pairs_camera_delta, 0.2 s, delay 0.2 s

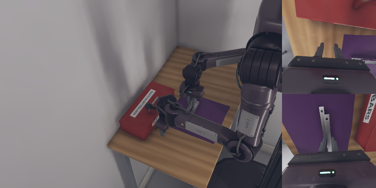R 254 46 1397, 11 67 73, -86 -30 41, 14. L 113 173 1309, 2 64 77, 50 -67 55, 34. Base. Camera 1130, -11 -68 -73

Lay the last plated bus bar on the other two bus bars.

R: position x=+4 y=+21 z=-15 rotation rx=-0.2 ry=+0.0 rz=+0.0 grip=-14 | L: position x=+0 y=+0 z=+0 rotation rx=+0.0 ry=+0.0 rz=+0.0 | base forward=+0 left=+0 turn_left=+0.0
